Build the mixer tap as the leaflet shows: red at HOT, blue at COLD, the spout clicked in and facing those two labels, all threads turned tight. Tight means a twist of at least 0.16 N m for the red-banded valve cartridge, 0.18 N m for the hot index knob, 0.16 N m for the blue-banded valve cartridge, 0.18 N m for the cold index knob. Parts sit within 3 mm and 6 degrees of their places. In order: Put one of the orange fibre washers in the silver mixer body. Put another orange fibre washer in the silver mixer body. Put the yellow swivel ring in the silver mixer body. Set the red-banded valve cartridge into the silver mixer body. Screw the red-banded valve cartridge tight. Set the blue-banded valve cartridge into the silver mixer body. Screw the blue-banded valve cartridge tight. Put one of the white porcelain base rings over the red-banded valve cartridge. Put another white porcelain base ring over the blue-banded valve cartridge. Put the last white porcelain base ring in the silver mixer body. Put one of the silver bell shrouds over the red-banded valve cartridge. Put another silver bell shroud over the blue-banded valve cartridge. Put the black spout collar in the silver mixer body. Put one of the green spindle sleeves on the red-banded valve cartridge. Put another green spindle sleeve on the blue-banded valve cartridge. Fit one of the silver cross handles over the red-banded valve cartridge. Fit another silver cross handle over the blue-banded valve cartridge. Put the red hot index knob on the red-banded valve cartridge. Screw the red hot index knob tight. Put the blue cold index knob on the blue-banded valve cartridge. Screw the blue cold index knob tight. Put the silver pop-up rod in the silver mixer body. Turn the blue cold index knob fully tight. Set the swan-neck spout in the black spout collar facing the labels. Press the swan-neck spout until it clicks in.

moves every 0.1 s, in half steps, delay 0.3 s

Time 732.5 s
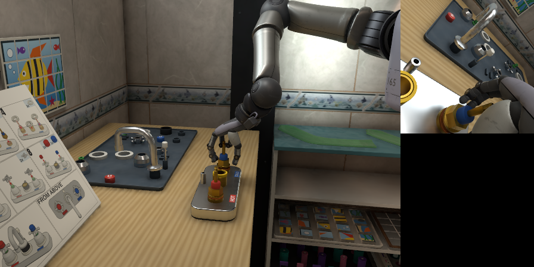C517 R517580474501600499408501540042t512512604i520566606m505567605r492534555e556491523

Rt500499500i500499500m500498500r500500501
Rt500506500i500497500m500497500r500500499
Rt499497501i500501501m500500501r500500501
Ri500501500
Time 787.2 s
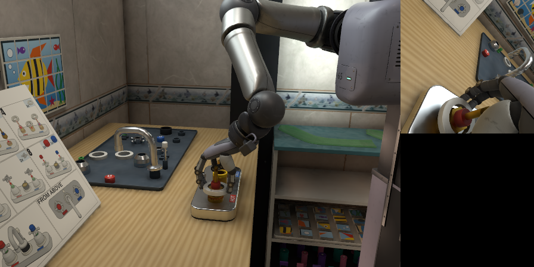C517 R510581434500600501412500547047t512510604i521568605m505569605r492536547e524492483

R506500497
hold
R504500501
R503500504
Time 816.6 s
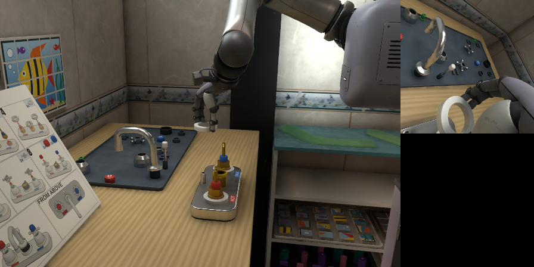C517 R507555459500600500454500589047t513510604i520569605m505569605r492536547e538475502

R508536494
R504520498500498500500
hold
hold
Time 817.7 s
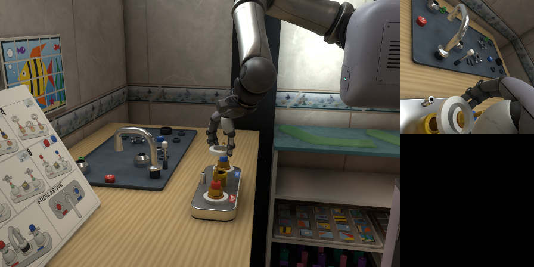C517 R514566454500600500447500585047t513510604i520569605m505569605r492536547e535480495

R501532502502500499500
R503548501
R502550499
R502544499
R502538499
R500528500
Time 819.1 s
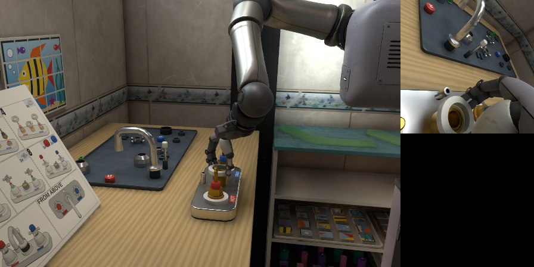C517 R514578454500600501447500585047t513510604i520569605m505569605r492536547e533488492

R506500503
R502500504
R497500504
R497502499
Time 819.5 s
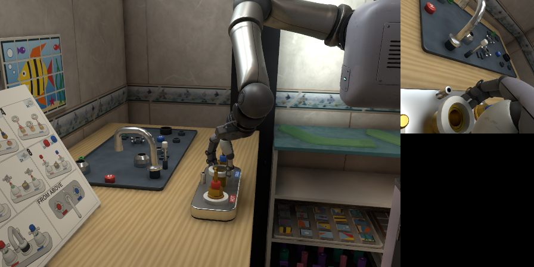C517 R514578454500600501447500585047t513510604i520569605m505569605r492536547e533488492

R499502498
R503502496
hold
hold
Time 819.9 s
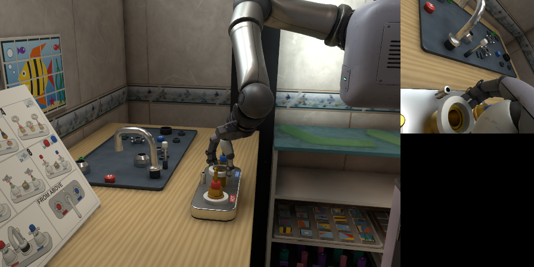C517 R514579455500600501447500585047t513510604i520569605m505569605r492536547e533488492

hold
hold
R500510500
R500520500
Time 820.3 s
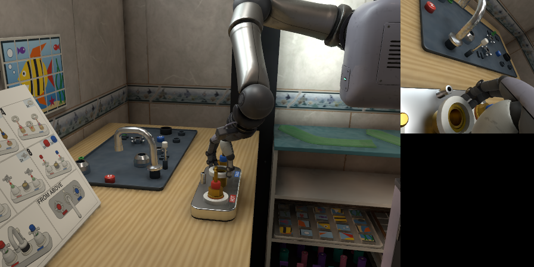C517 R514579454500600501447500585047t513510604i520569605m505569605r492536547e533488492

R500528500
R501528497
R501524497
R502520499
R500514500
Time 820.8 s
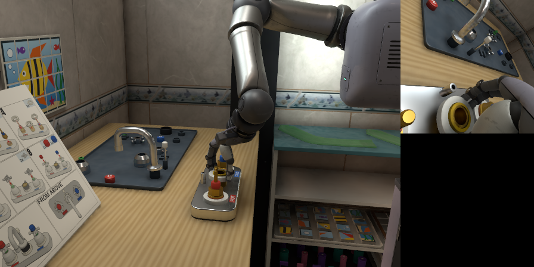C517 R514582454500600501447500585047t513510604i520569605m505569605r492536547e532490491

R500510500
R502506499
hold
Rt502518498m500490498r500501500
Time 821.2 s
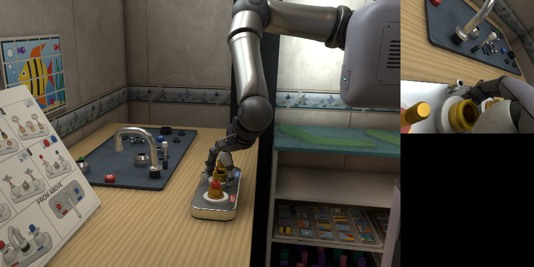C517 R514585454500600501447500585047t513510604i520569605m505569605r492536547e532492490

hold
hold
Rt501509499i499496500m500495499
Rt499500500i500501500m500500501r500499500
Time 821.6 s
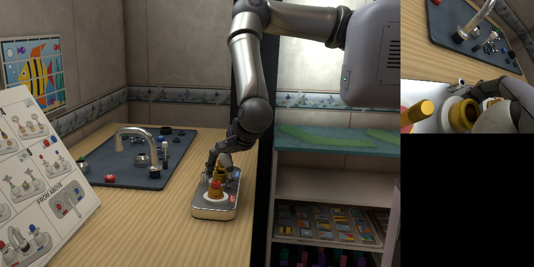C517 R514586454500600501447500585047t513510604i520569605m505569605r492536547e532493490

Rt500499500i500502500m500502500
Rt500498500i500503500m500503500
Rt500497500i500504500m500504500
Rt500493500i500505500m500506500r500499502
Rt499495500i500503500m500507500r500499504
Rm500506500r500500505
Rm500504500r500499505
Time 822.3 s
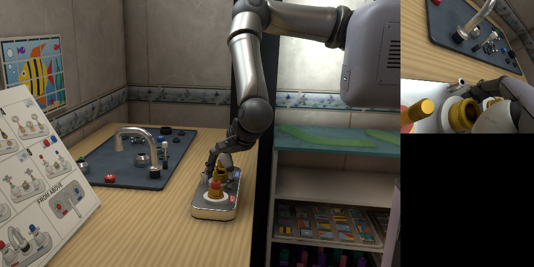C517 R514586454500600501447500585054t513506605i520574605m505572605r492536547e532493490

Rr500499504
Rr500499503
Rr500500502
R500484500
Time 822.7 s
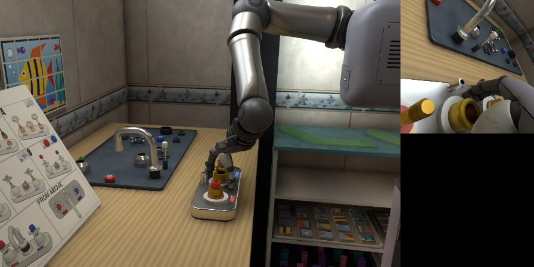C517 R514586454500600501447500585062t513502605i520576605m505578605r492534553e532493490

R500458500m499500500
R496422505500494500500t500504500i500497500m500496500
R488390511500482500500m500495500
R469378527500470500500m500495500e526416570
R445386547500460500500t500503500m500499500
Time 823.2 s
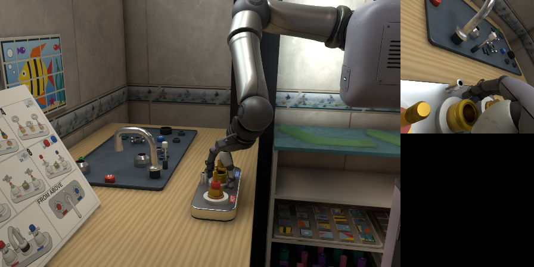C517 R514584454501600501447500585063t512502605i520576605m505579605r492534555e532492490

R420408567500456500500t500509500i500495500m500496500r500500498
R402432581500454500500t500503500i500498500m500498500r500499500
R392456591500454500500t500498500i500501500m500499500r500500501
R386472594500454500500
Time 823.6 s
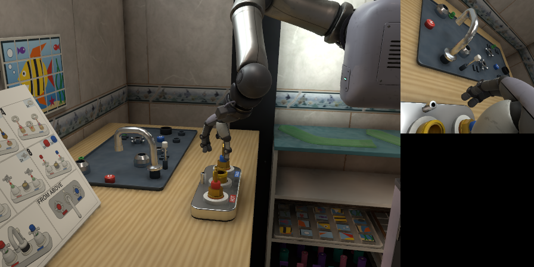C517 R510567458500600501436500577055t513506605i520573605m505574605r492534555e535479499

R386486596500452500500
R384496597499452503500
R384506597499452503500
R386514596499454503500
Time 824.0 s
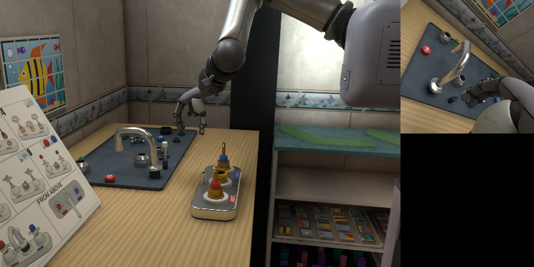C517 R494558471501600500419501559052t512508605i520572606m505572605r492534556e541474515

R392532591501454502500
R402558581501454502500
R426582561501462502500
R455598535501474502500
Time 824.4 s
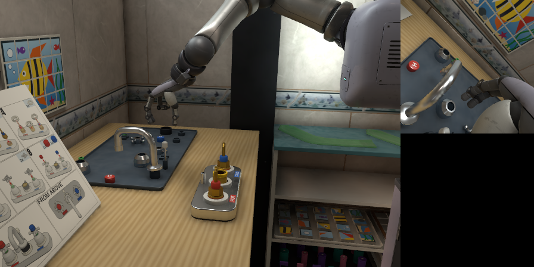C517 R476559486500600499407501536054t512507605i520573605m505572605r492534556e544478525

R481596515e481568494
R496580500
R503556496
R503532496
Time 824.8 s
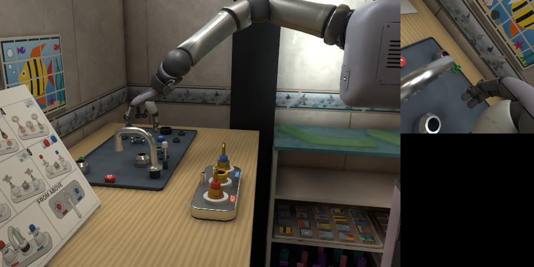C517 R462569498500600500401500516054t512507605i520573605m505572605r492534556e542488528

hold
hold
hold
hold
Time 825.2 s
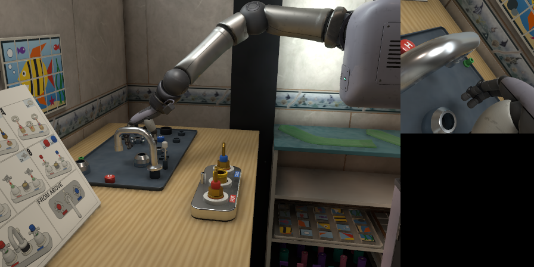C517 R461580498500600500401500513054t512507605i520573605m505572605r492534556e540495527

hold
hold
R503496496
hold
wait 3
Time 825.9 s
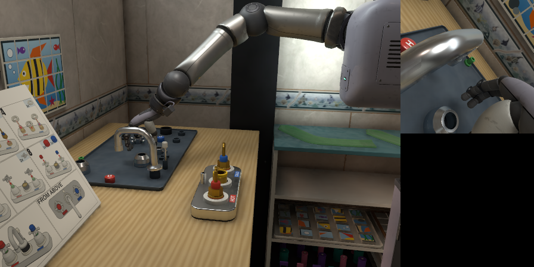C517 R462581498500600500401500513054t512507605i520573605m505572605r492534556e540496526

R501518497
R501534497
R501546497
R501542497
R502534499
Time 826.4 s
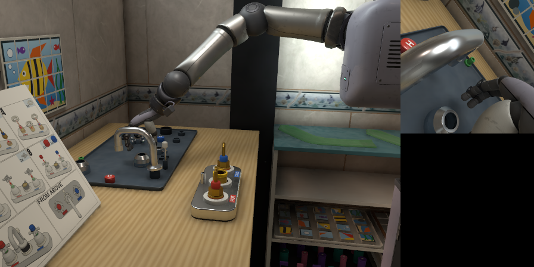C517 R462582498500600500401500513054t512507605i520573605m505572605r492534556e540496526

R502526499
R502518499
R501512497t500504500i500496500m500496500
R501506497t500511500i500488500m500489500
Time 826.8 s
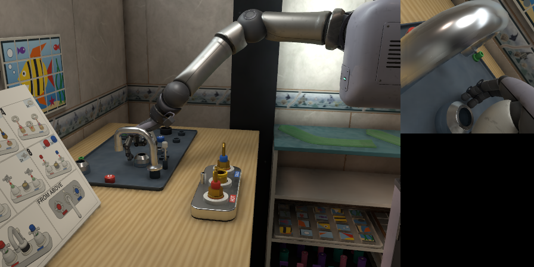C517 R462589498500600500401500513054t512507605i520573605m505572605r492534556e538500525

R501502497500502500500t500505500i500498500m500497500r500500499
Rt500501500i500499500m500498500
Rt500505499i499497499m500497499
R502498499500500500500t501514498i499491499m500492498r500500498
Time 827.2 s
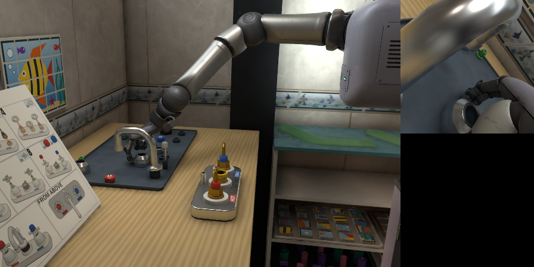C517 R461591498500600500401500513042t512512605i520566606m505566606r492534556e538502524

Rt502522495i499488498m500488497r500500497
Rt502522495
Rt502523495i499488498m500488497r500500498
Rr500500498
Rr500500498
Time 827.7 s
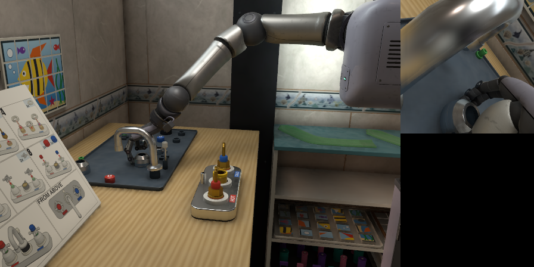C517 R461591498500600500401500514039t513513604i520565605m505565605r492534553e538502524

R501484497r500500498
R501458497500498500500
R504424495500496500500r500501498
R509392491500492500500e520432526
R514372484500490500500e528420528
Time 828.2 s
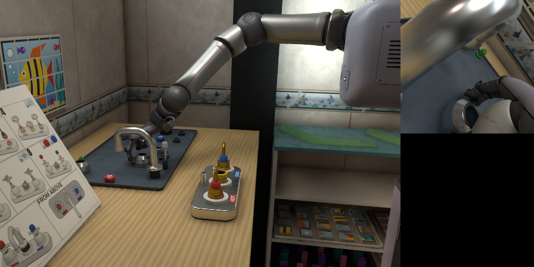C517 R462591498500600500401500514039t513514604i520564605m505565605r492534550e538502524

R521364475500488500500t501523494r500501499e532418526
R530366462500488500500e534420521
R540372447500486500500
R552386432500486500500
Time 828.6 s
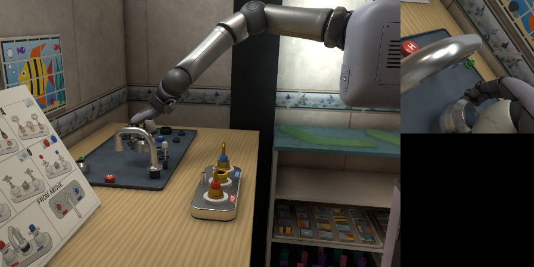C517 R462577497500600500401500511039t513514604i520564605m505565605r492535548e540493527

R564402419500486500500
R573422407502488499500
R580440399502488499500
R585460392500488500500
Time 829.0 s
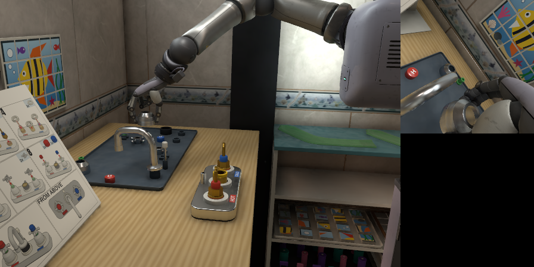C517 R467557490500600499400500504039t512514604i520564605m505565605r492536548e546480530

R588476388500486500500
R587488386500486500500
R589496385499488498500
R589506385499488498500
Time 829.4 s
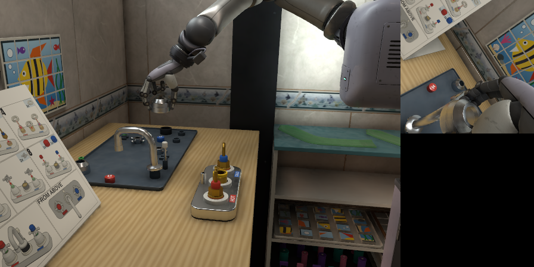C517 R479546475500600500400500497039t512514604i520564605m505565605r492536548e549471528

R587512386500488500500e476492438
R586524389500486500500
R584538393500486500500
R574552405500488500500
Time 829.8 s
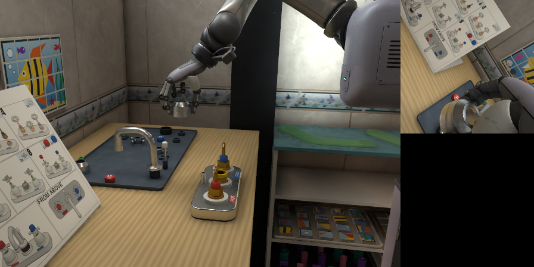C517 R493545457500600500400500490039t512514604i520564605m505565605r492536548e547467520

R560568425499490498500
R539570450500492500500
R522566473
R510548488500496500500
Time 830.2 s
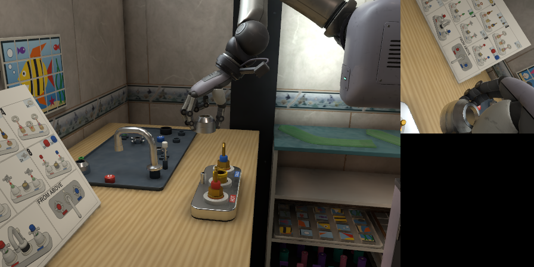C517 R506550441500600500401500483038t512514604i520564605m505565605r492536548e543467509

R503528496
R502512499
hold
hold
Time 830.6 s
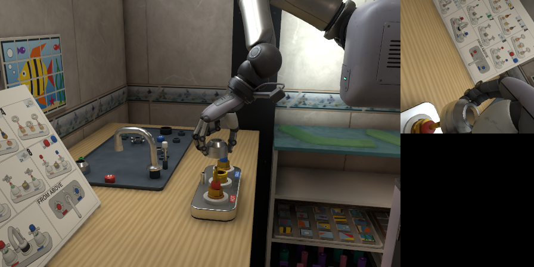C517 R511561434500600500402500480038t512514604i520564605m505565605r492536548e538473501

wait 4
R500500500
hold
hold
hold
R505522497
R507546496
R507568496
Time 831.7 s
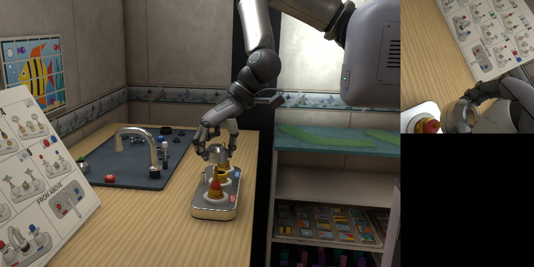C517 R511563434500600500402500479038t512514604i520564605m505565605r492536548e538474501

R505572497
R504566498e483552484
R502554499e485546490
R502542499
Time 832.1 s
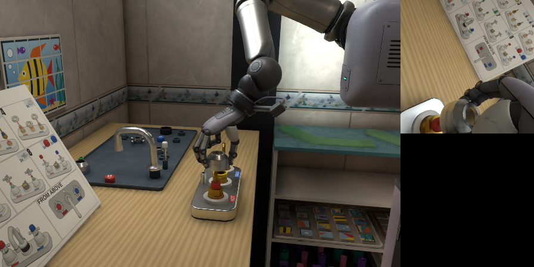C517 R511568434500600500402500479038t512514604i520564605m505565605r492536548e536478499

R500528500
R499518498
R500514500
R499512498502500499500
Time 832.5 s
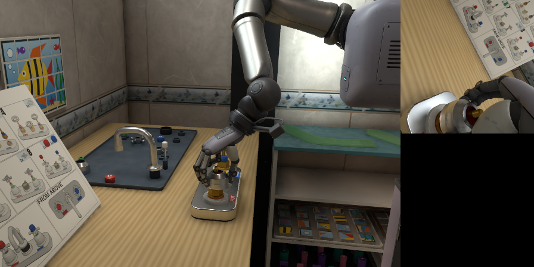C517 R511578434500600500402500479038t512514604i520564605m505565605r492536548e534485497

R504512498
R505504497
R507498501
R505498504t504523495r500501499
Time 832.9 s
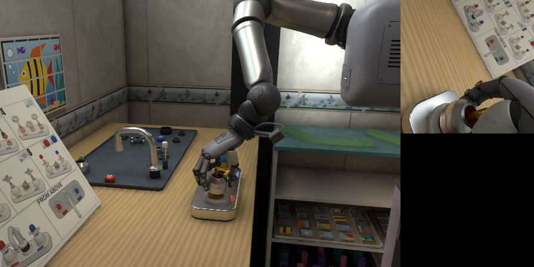C517 R511580434499600500402500479039t512514604i520564605m505565605r492536548e533487496

R502500504
R501500502
R499500498
R501502497
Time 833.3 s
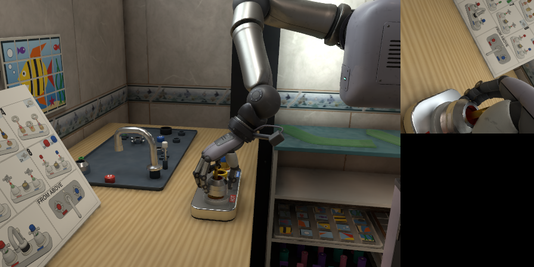C517 R511580434500600500402500479038t511514604i520564605m505566605r492536547e533487496

R502504499
hold
hold
hold
R504496498
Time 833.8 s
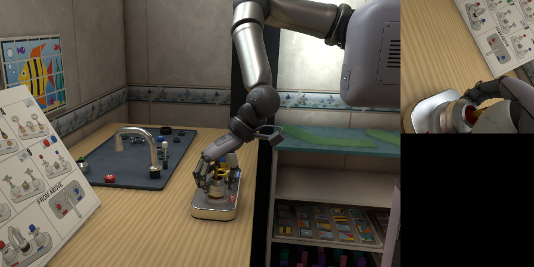C517 R511581434500600500402500479039t513514604i520564605m505565605r492537547e533487496

R504488498
hold
hold
hold
hold
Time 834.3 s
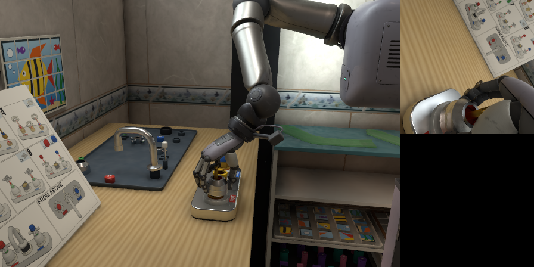C517 R511580434500600501402500479038t513514604i520564605m505565605r492537547e533487496

R502496499
hold
R503498501
R503502501499500498500
R502506499
R503506496497500499500
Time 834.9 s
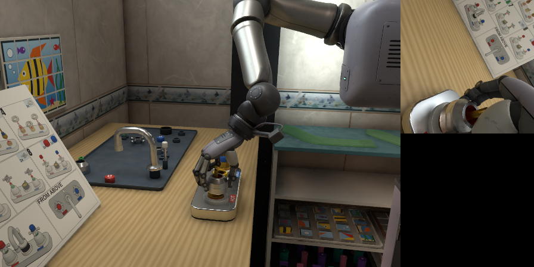C517 R511579434500600500402500479039t513514604i520564605m505565605r492537547e533486496

R504506495
R505502497
R506502499
R507500501
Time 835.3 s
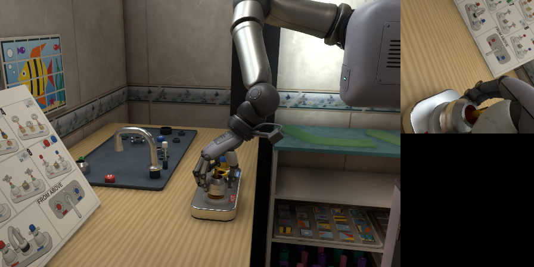C517 R511580434501600500402501479038t513514604i520564605m505565605r492537547e533486496

R506500503
R505500504
R500500504t502521495i498487498m500487497
R499500503
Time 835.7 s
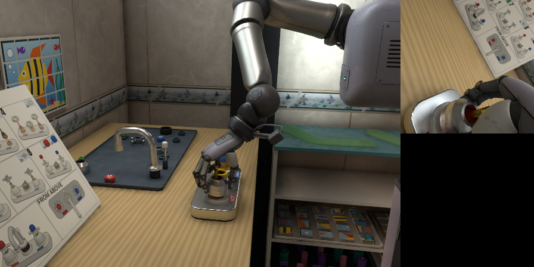C517 R511580434500600499402500479038t513514604i520565605m505566605r492537547e533487497

R498500501
R497500499
R498500496
R499500494
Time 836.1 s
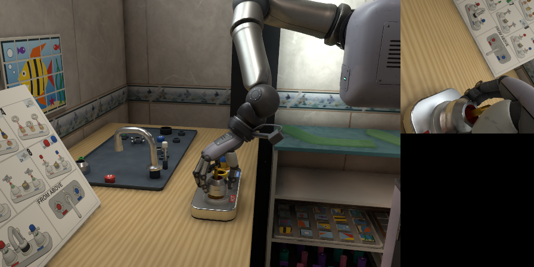C517 R511580434500600499402500479039t513514604i520565605m505566605r492537547e533487497

R501502493
R503502494
R505502497
R504504500
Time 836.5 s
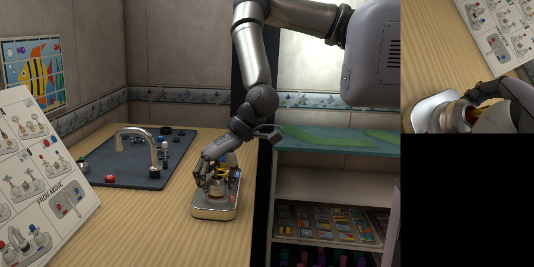C517 R511580434500600499402500479039t513514604i520564605m505565605r492537547e533487497

hold
R503504501
hold
hold
R503486501
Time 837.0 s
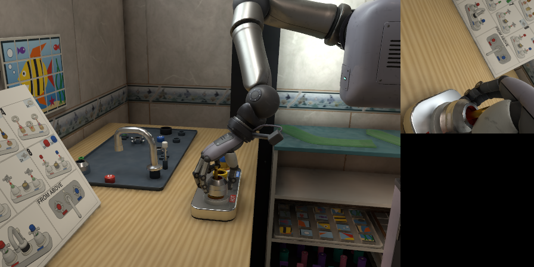C517 R511581434500600499402500479038t513514604i520564605m505565605r492537547e533487497

R504468500
R504452498e510468511
R504442498t501523495e513462516
R502440499
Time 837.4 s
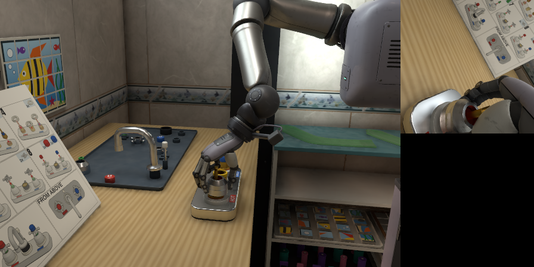C517 R511580434500600499402500479039t513514604i520564605m505565605r492537547e533487497

R500440500
R500440500
R500442500
R502458499
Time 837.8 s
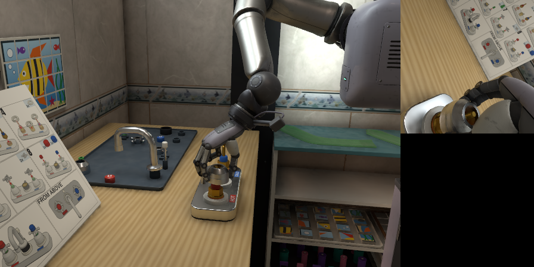C517 R511573434500600499402500479039t512514604i520564606m505565605r492537547e535481499

hold
hold
hold
hold
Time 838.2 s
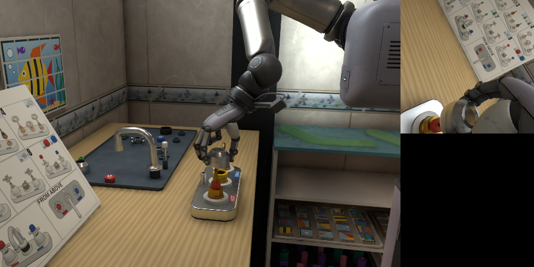C517 R511564434500600499402500479039t512513604i520564606m505565605r492537547e537475501

R500522500499500498500
R499546498498500496500
R501566497
R501572497
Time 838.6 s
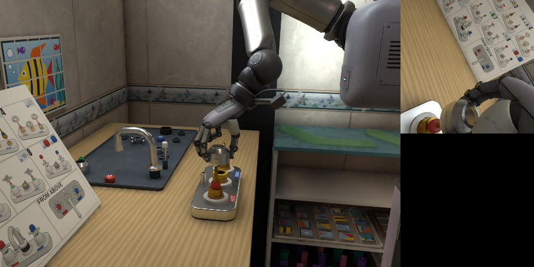C517 R511563434500600499402500479039t512513604i520564606m505565605r492537547e538474501

R502564499
R502554499
R502540499e489536497
R502528499
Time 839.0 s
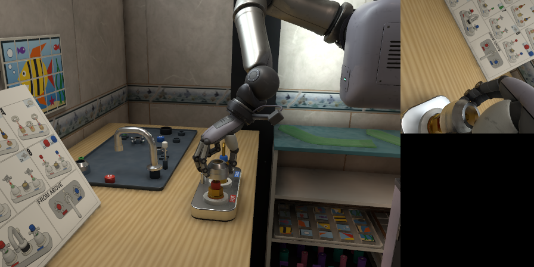C517 R511573434502600498402502479039t512513604i520564606m505565605r492537547e535480499

R499518498
R498514501
R499514498
R504512498i499490498m499490498
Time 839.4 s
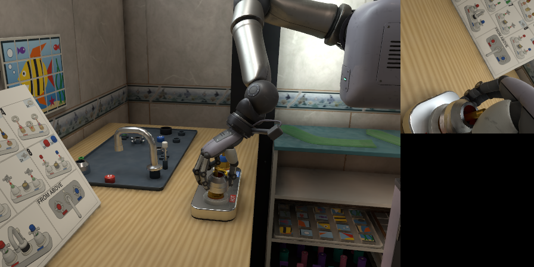C517 R511579434502600498402501479039t512513604i520563605m505564605r492537547e533486498

R505506497
R507500501
R505500504
R500500504t504523495i499489498m500488497
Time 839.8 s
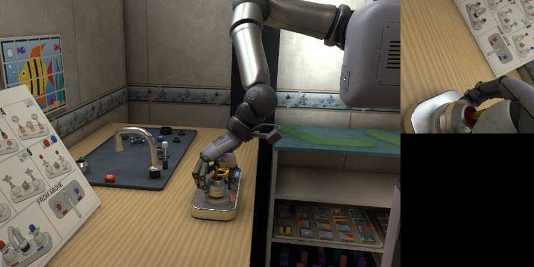C517 R511581434502600498402502479039t511513604i520563605m505565605r492537547e533487497

R499502503
R497502499
R499504498
R502504499
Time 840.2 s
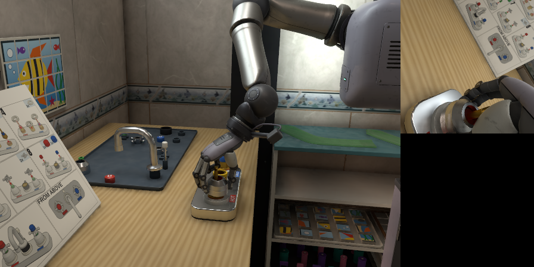C517 R511581434502600498402501479039t512514604i520564605m504565605r492537547e533487498

hold
hold
hold
R502496499
R502490499
